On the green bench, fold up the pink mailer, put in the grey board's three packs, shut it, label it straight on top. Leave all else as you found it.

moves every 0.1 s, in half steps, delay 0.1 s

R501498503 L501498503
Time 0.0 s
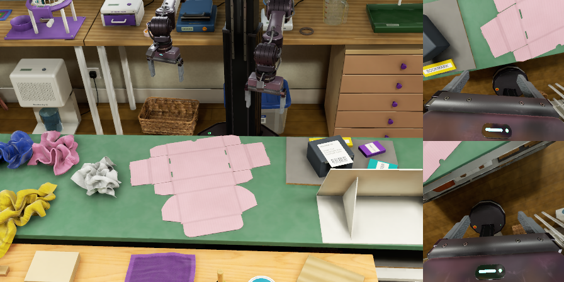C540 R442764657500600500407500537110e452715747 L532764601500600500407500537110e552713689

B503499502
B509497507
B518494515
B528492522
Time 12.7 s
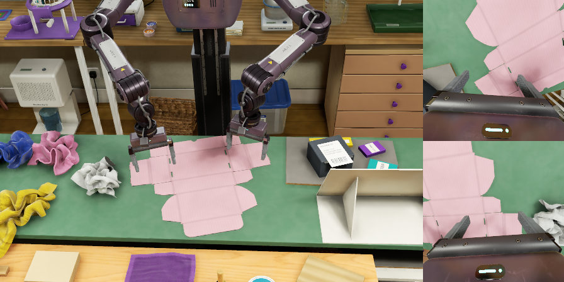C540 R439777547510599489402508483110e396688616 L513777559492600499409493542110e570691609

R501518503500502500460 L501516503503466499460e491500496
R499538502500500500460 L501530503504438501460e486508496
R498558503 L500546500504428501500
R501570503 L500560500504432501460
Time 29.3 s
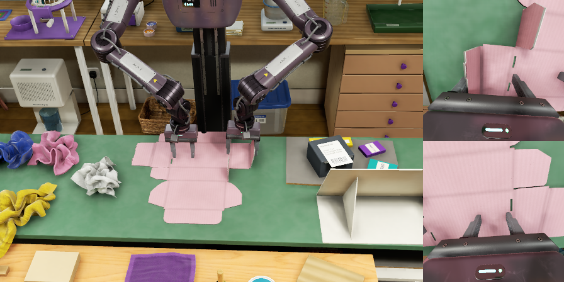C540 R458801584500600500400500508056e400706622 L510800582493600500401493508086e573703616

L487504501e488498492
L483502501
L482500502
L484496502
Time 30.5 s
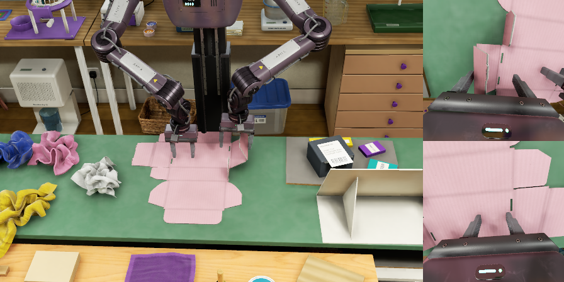C540 R458801584500600500400500508056e400706622 L504789583491600501401491507088e572700614

L442486505501502513500
L442496505501502513500
L449506505500502514500
L465516503
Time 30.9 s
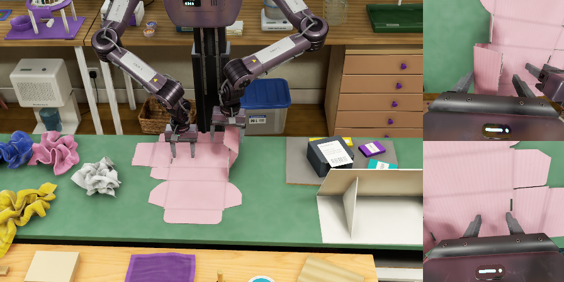C540 R458801584500600500400500508056e400706622 L495783583489599501401489507088e568699611

L480522501
L490524501
hold
hold
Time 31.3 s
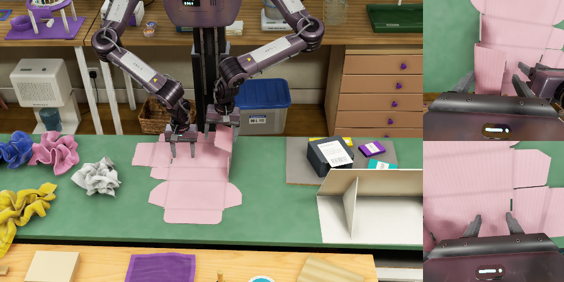C540 R458801584500600499400500508056e400706622 L491782584487599501401487507086e566699611

L526518498502502508482e533496515
L555510496501502506500
L555484496499510502500
L543452497497520498500e533448500
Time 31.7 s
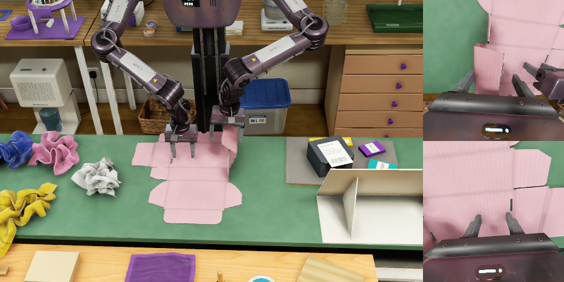C540 R458801584500600500400500508056e400706622 L499783583486599501401486509086e573697613

L517440499497526491500e503428478
R498518503 L488444497497530491500e472436467
R497500501 L461468491497534491500e445444459
R491480496 L447492486498534492500e425456458
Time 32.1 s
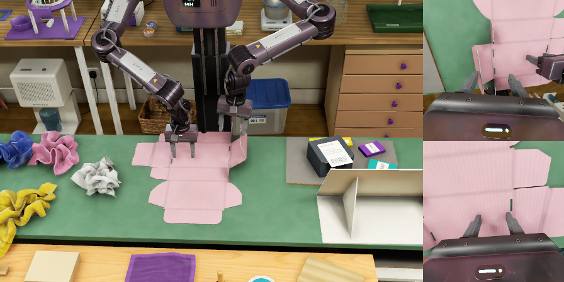C540 R458801584500600500400500508056e400706622 L501772583490600501404491527068e573685610

R468472476499500497500 L444506487497532493500e422478466
R444480461499500494500 L449516490496532495500e430496475
R433490453500502493500 L467538492498534496500
R432494450498502492500 L485556490498534496500
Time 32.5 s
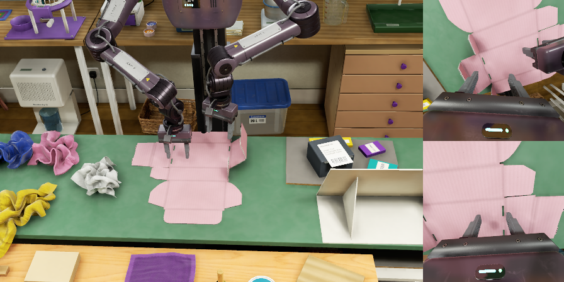C540 R451797579502600500400502508056e395703622 L490773579496600501414496550068e558679602

R436498448497500493500 L497566491498532496500
R441504454499500494500 L500568493499532497500
R464516471 L500570493498534499500
R485528490 L500568493498532499500
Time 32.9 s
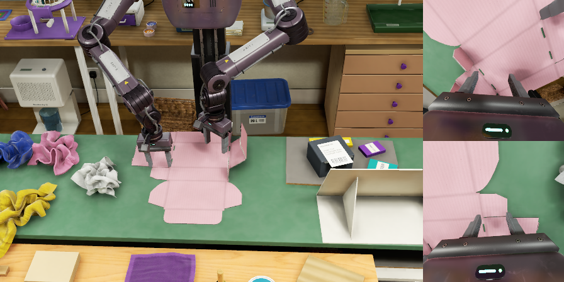C540 R437797568508600499401508509056e390701624 L488787577499600501429499571068e550685601

R498522499 L501558498498520499500
L502546501498508499500
R509500501 L502530501
R513500502 L500516500
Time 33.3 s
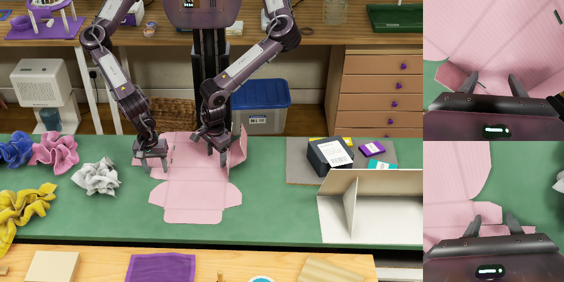C540 R435801566508600499401508509056e392702623 L488800576500600500442500581068e544691602

R514500500 L502516501
R513500499 L502518501
R510500499 L502522501
R512498500 L502524501
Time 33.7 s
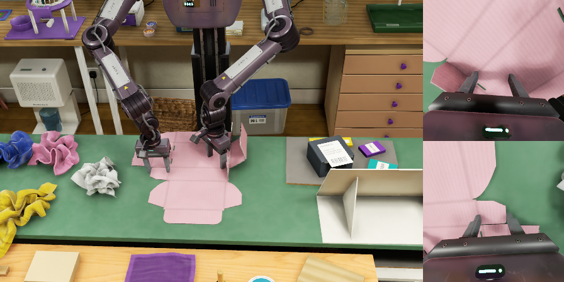C540 R437801566507600499401507509057e394702623 L487801575500600500442500582068e544692602

R513494499
R513488499
R516480498
R520472499
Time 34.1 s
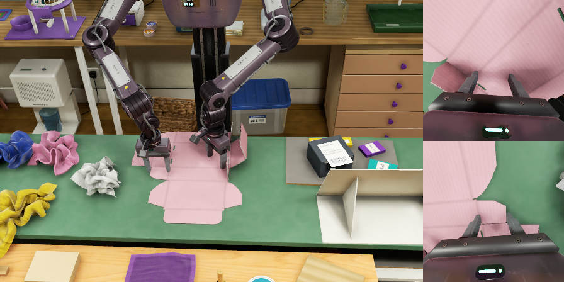C540 R437800566506600499401507509058e394702622 L487801575501600500442500582068e544692602

R527466499e501484491
R535464497
R547462498
R558464495
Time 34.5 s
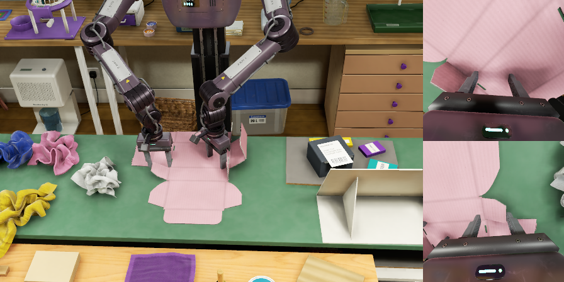C540 R440792566505600499401506509058e394698620 L487801575501600500442500582068e544692602

R568474495500498493500
R571488494500498488500
R567506494499498487500
R559520494499500487500 L502526501
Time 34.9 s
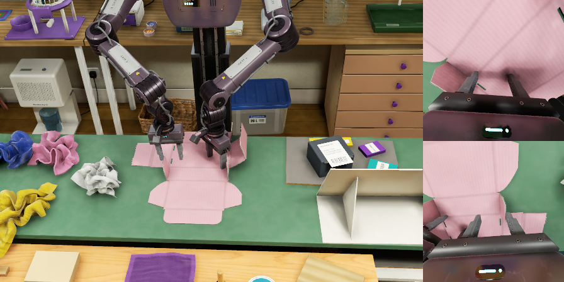C540 R451785565508600499401508509056e399697618 L487801575500600500442500582068e543692602

R547538495499500487500
R534550496498500489500
R518552498
R510542499
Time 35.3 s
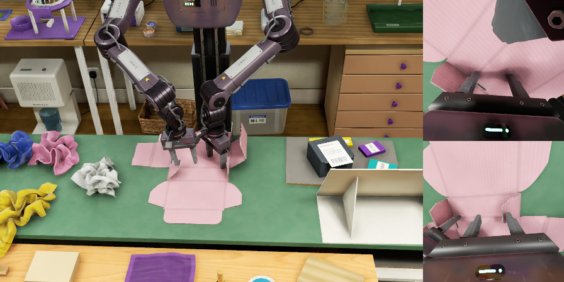C540 R463793564516599498402516508056e406703618 L487801575500600500442500582068e544692602

R504526501
R500510500501500498500
hold
hold
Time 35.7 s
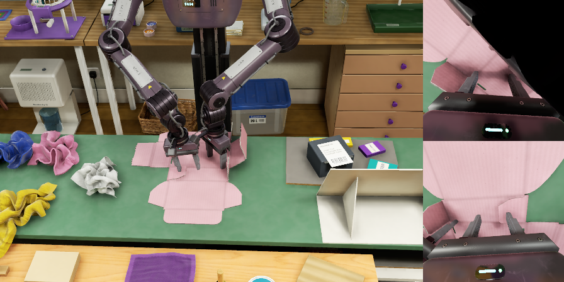C540 R464798564517598499402517508056e408704618 L487801575500600500442500582068e543692602

hold
hold
R499502497
R498504496
hold
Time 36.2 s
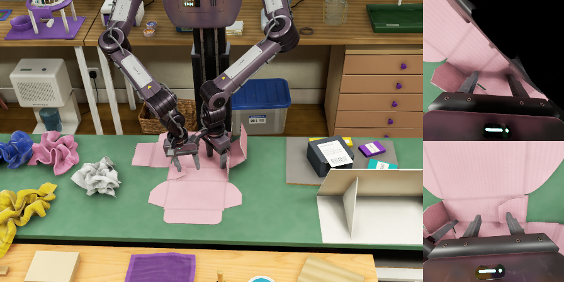C540 R464798564517598499402517508056e408704618 L487801575500600500442500582068e543692602

hold
R493470500499500502500e484480495
R481440507499500504500
R462432521500500507500
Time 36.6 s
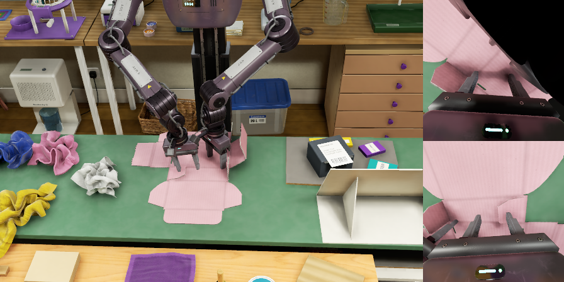C540 R462793564516599498402516508056e404700618 L487801575500600500442500582068e543692602

R448446540502500508500
R447478563
R457508580501500503500
R463526588501500503500
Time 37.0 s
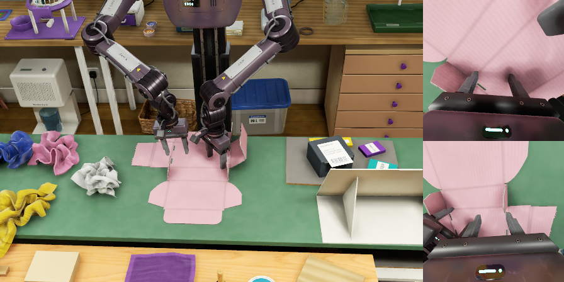C540 R452785575512599498401512509056e389699624 L487801575500600500442500582068e543692602

R465530590502498504500
R466532588
R466532588502500501500e452506547
R466532588501500503500e455502547
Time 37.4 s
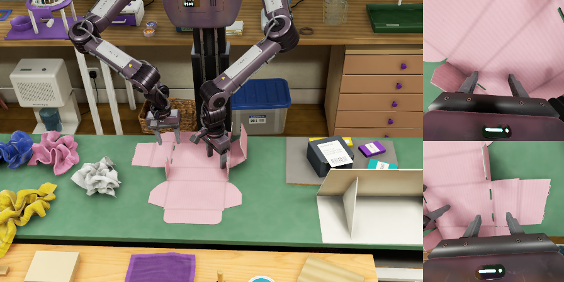C540 R445790592510600499401510508056e379702632 L487801575500600500442500582068e543692602

R469534580501500503500
R481540554
R493540524
R506526506
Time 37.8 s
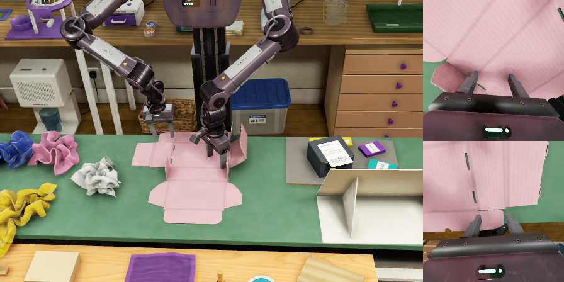C540 R439798609508600499401508508056e371704642 L487801575500600500442500582068e543692602

R513510499
R516504498
R521502497
R518502498
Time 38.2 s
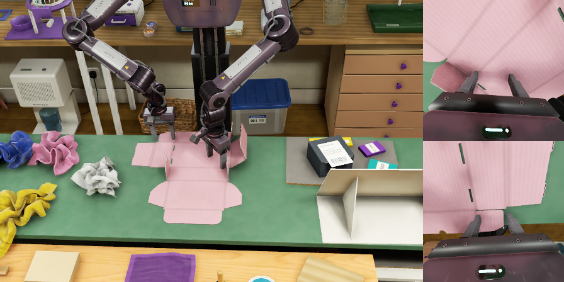C540 R440801610507600499401507508057e373705641 L487801575501600500442500582068e543692602

R511500498
R511496498
R511490498
R514480497
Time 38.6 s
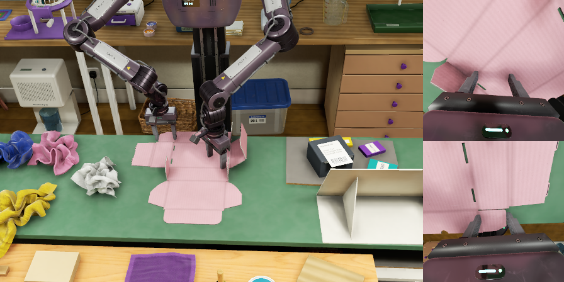C540 R440801610507600499401507508058e374706641 L487801575501600500442500582068e543692602

R519472496
R527466496
R537462495
R548462493
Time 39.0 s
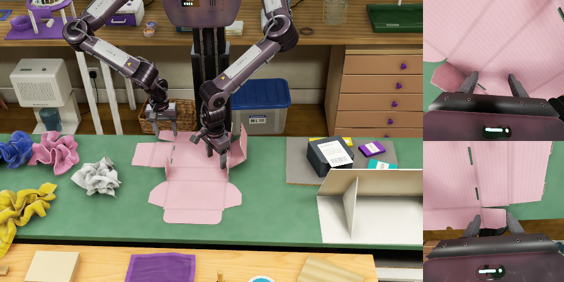C540 R442794610506600499401506508058e374704638 L487801575501600500443500582068e543692602

R558464492
R568472492498500492500e529500471
R572486492499500487500e527504477
R572506492500498486500
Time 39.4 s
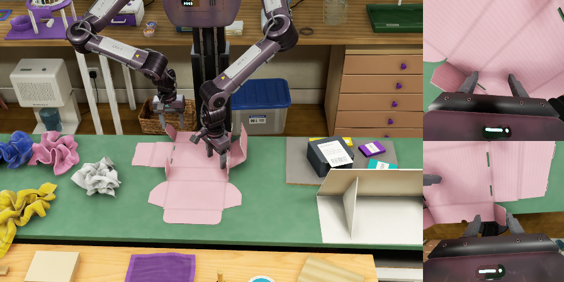C540 R450786609506600499401506509058e379703633 L487801575500600500443500582068e543692602

R562522493500498486500
R548540493499500487500
R532552495499500490500
R519550496498500492500
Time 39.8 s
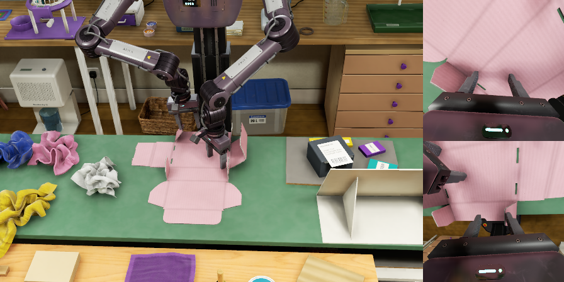C540 R465791608515599499401515508056e387709631 L487801575500600500443500582068e543692602

R510542499
R504526501
R501510498
hold
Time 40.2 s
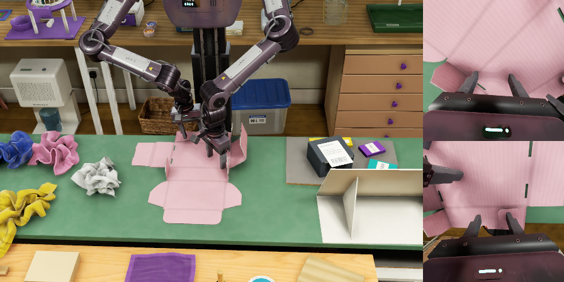C540 R467798608517599498402517508056e387711632 L487801575500600500443500582068e543692602

hold
R491466496501500503530
R477432492501500506500
R451428484501502506500e471452490
